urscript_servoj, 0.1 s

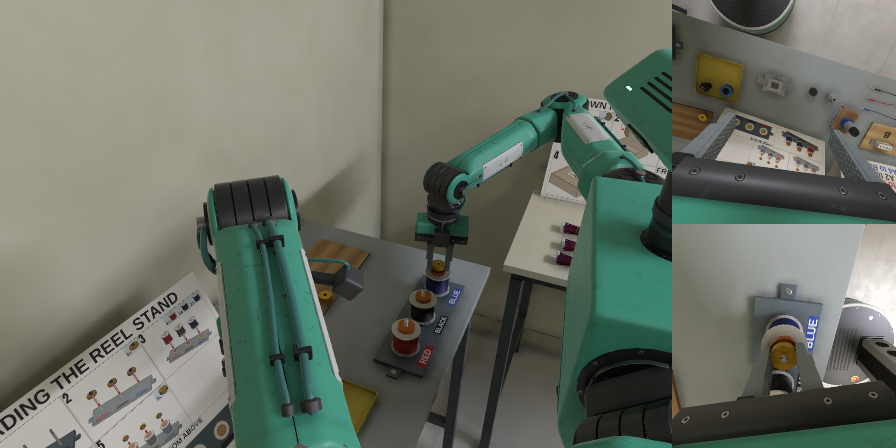R joints 91 76 -100 135 -96 83 138, 395 -326 894, 0 0 -100, -98 -20 0, 27. L joints 137 57 -110 114 120 -98 55, 464 285 1169, 0 0 -100, 0 100 0, 110. Torso joints 589. Base. Camera 228 643 1644, 33 -77 -55, -93 -37 -3
servoj([1.5958, 1.3191, -1.7534, 2.3527, -1.6805, 1.4494, 2.4125]) # right
rq_move(192) # right
servoj([2.3880, 0.9879, -1.9286, 1.9868, 2.1005, -1.7106, 0.9565]) # left
rq_move(0) # left
set_torso([0.589])
set_base([0.000, 0.000, 0.0000])

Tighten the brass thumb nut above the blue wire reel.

servoj([1.5810, 1.3197, -1.7364, 2.3530, -1.6811, 1.4540, 2.6548]) # right
rq_move(218) # right
set_base([0.000, 0.000, -0.0002])
